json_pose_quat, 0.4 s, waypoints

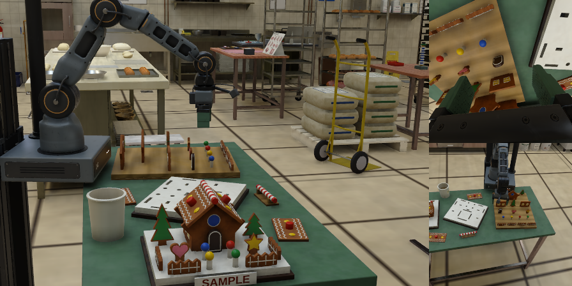R 518 37 191, 1 0 -100, -4 -100 0, 94. Base. Camera 552 -1712 559, 0 97 -25, 100 0 1
{"arm": {"position": [0.518, 0.037, 0.191], "rotation": [0.000, 1.000, -0.018, 0.005], "gripper": 0.094}, "base": [0.000, 0.000, 0.000]}

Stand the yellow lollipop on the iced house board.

{"arm": {"position": [0.531, 0.115, 0.148], "rotation": [0.000, 1.000, -0.018, 0.004], "gripper": 0.054}, "base": [0.000, 0.000, 0.001]}
